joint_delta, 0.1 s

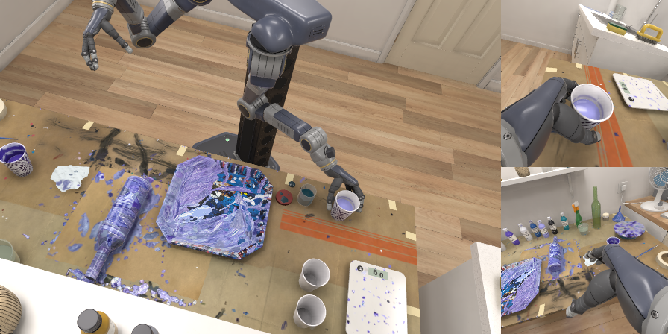R joints 28 50 -27 112 67 -97 46, 449 -58 1066, -17 68 -72, 97 26 1, 96, tips 15 -12 123, 21 106 124, 4 106 125, -13 107 122, -28 104 102. L joints 52 -17 51 114 10 -42 69, -8 616 830, 43 67 -60, 84 -54 0, 81, tips 15 0 125, 21 -96 126, 4 -96 125, -12 -95 122, -27 -94 108. Torso joints 520. Camera 625 857 1784, -38 -44 -81, -84 52 12

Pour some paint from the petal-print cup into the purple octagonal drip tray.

L499503500497497501500493t500494500i500504500m500502500r500501500l500498499
